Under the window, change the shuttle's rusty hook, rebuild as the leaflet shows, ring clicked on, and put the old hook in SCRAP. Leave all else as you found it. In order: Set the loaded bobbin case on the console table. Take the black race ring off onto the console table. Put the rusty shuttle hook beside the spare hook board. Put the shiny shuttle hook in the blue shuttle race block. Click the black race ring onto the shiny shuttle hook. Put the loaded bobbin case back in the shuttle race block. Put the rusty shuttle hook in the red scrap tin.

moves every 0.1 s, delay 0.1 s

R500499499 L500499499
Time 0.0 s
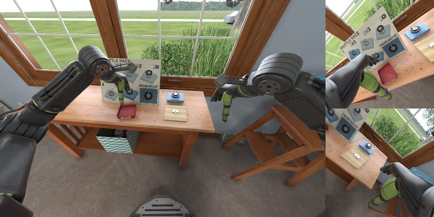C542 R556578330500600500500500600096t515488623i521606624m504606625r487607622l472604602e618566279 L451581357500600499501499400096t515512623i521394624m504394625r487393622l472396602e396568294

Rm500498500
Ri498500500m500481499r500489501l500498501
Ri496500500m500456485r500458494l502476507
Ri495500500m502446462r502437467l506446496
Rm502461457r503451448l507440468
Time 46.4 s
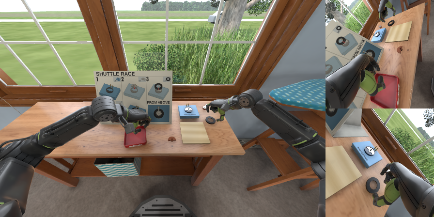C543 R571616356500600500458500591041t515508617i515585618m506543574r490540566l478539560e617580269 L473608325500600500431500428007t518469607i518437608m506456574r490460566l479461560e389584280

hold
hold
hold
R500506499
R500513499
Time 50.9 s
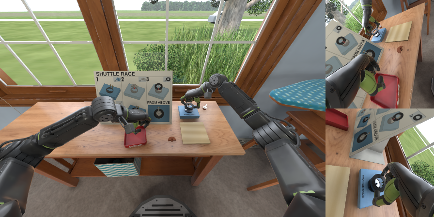C543 R540613372500600500413500549032t516515608i516579609m506545563r490543556l478542551e590579296 L473608325500600500431500428007t518469607i518437608m506456574r490460566l479461560e389584280

hold
hold
hold
R500504498499499502500
R500508497498499504500
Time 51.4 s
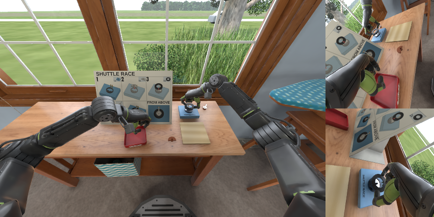C543 R540613372500600500413500549032t516515608i516579609m506545563r490543556l478542551e590580296 L473608325500600500431500428007t518469607i518437608m506456574r490460566l479461560e389584280

R500509497501500502500
R500506498504500498500
R500504498504500498500
R500502499
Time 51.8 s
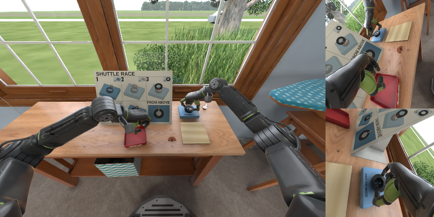C543 R540617372499600502412498548032t516515608i516579609m506545563r490543556l478542551e591582294 L473608325500600500431500428007t518469607i518437608m506456574r490460566l479461560e389584280

R500501501
R500500502499500500500
R501500501497500501500
R501500500495500503500
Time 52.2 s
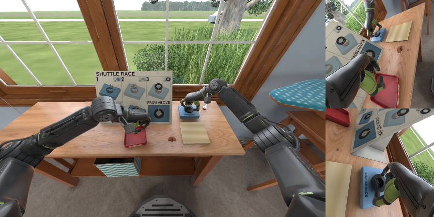C543 R540618372499600502413498548032t516515608i516579609m506545563r490543556l478542551e591583294 L473608325500600500431500428007t518469607i518437608m506456574r490460566l479461560e389584280

R501501500495500503500
R501501500495500503500
R500501499
R500501499
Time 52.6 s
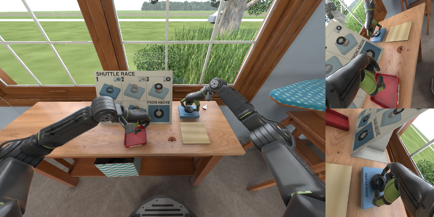C543 R540619372494600494413498549032t516515608i516579609m506545563r490543556l478542551e588582296 L473608325500600500431500428007t517469607i518437608m506456574r490460566l479461560e389584280

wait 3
R500504499
R500508499
R500510499499500500500
R500513499
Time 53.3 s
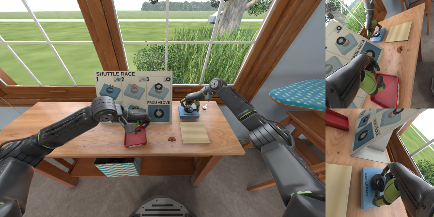C543 R540619372494600495413497549032t516515608i516579608m506545563r490543556l478542551e588582296 L473608325500600500431500428007t518469607i518437608m506456574r490460566l479461560e389584281

R500514498
R500514498
hold
hold
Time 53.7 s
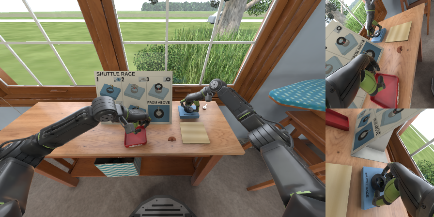C542 R543617378493600495413497549033t516514607i516579607m506545563r490543556l478542551e590580302 L475605331500600500431500428007t518469607i518437608m506456574r490460566l479461560e392581287

R501508499
R501503498
R500500498
R500498499
R500496499e502495501
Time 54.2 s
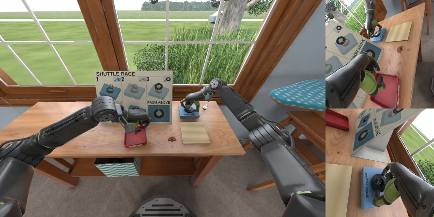C543 R540619372494600493413498549033t516514608i516579608m506545563r490543556l478542551e588582296 L473608325500600500431500428007t518469607i518437608m506456574r490460566l479461560e389584280

R500495499
hold
hold
hold
hold
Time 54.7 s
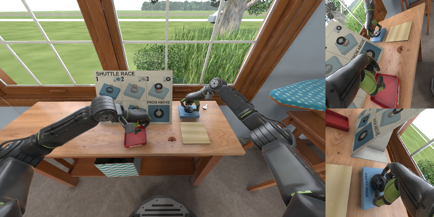C543 R540619372494600493413498549032t515515608i516579609m506545563r490543556l478542551e588581296 L473608325500600500431500428007t518469607i518437608m506456574r490460566l479461560e389584280

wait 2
Rt501506499i501493498
R500499499t500502500i500498500
Rt500499502i500501502
R500498499t499497504i499503505
R500495499t500494508i500505508
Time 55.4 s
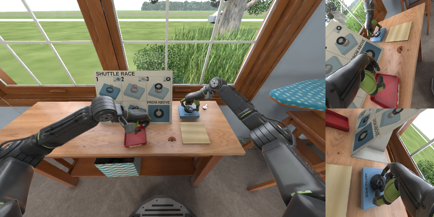C543 R540618372494600493413498549030t515516608i516578610m506545563r490543556l478542551e588581296 L473608325500600500431500428007t518469607i518437608m506456574r490460566l479461560e389584280

R501490499t500492510i500504508m500499505r500498503l501498502
R502484500i500505506m500498507r500498506l500499503
R505481501500501500500t500501500i499498497m500499510r500498509l501498508
R512486503501506499500t501513487i501490488
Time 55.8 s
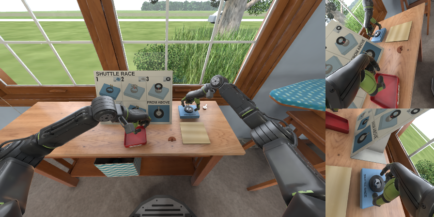C543 R540614372494600493413498549042t515508619i515585620m506544567r490541559l478541553e589579296 L473608325500600500431500428007t518469607i518437608m506456574r490460566l479461560e389584280

R520492506501512498500t501512487i501490488
R527497508501515498500t501508491i502492493
R531499510502517498500t499496501i500500499
R533499511502518497500t500502499i500496499m500500498r500500498l500500499
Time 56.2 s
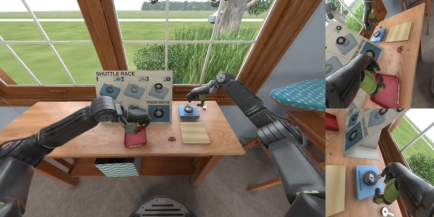C543 R549610375495600495421499561023t516521607i516574607m506544574r490540566l479539559e593577295 L473608325500600500431500428007t517469607i518437608m506456574r490460566l479461560e389584280

R533498511501518497500t500499499i500499500m500500501r501500500l500499500
R532498511501518497500t501504498i501496499m500500499r500500499l500500499
R530500510502517497500t500500499i500499500m500500501r500500501l500500501
R523505507502512498500t500503499i500497499m500500499r500500499l500500499
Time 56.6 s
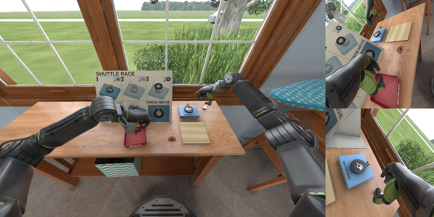C543 R563610380499600498441501581022t516520606i517571607m506544574r490540565l479539559e597576292 L473608325500600500431500428007t518469607i518437608m506456574r490460566l479461560e389584280

R514510504501507499500t500499500i500500501m500500501r500500501l500500501
R506511501t501501501i500502501
R501509499t500500501
R499506499
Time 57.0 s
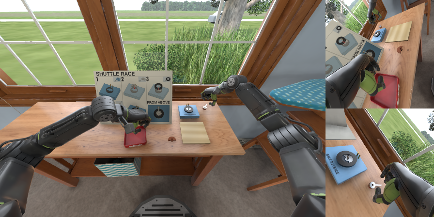C543 R570614383500600499452501587020t517522606i517570607m506544574r490540566l478539559e599577291 L473608325500600500431500428007t518469607i518437608m506456574r490460566l479461560e389584280

R499503499
hold
R500499499
hold
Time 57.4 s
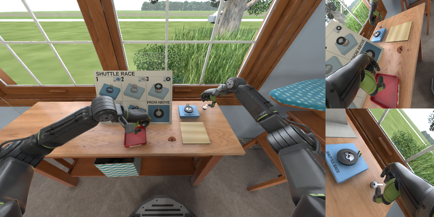C543 R570617383500600500451501587021t516522607i517572608m506544574r490540566l478539560e599578290 L473608325500600500431500428007t518469607i518437608m506456574r490460566l479461560e389584280

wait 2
R500506500500502500500
R500514500500504500500
R499517499500504500500e501505497
R500515499501503500500
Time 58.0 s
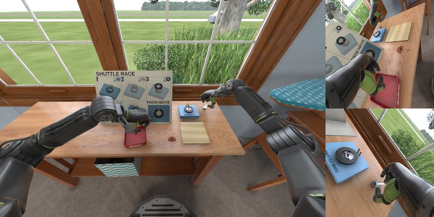C543 R570620383500600499454501589021t516522607i517572608m506544574r490540566l478539560e599580290 L473608325500600500431500428007t518469607i518437608m506456574r490460566l479461560e389584280

R500510500501502500500
R500506500
R499503499500501500500
hold
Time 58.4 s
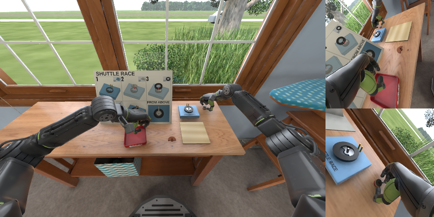C543 R570625383500600500457500590021t516522607i517572608m506544574r490540566l478539560e599581289 L473607325500600500431500428007t518469607i518437608m506456574r490460566l479461560e389584280

R500499499
hold
Rt501505500i500495500
hold
Ri501495500
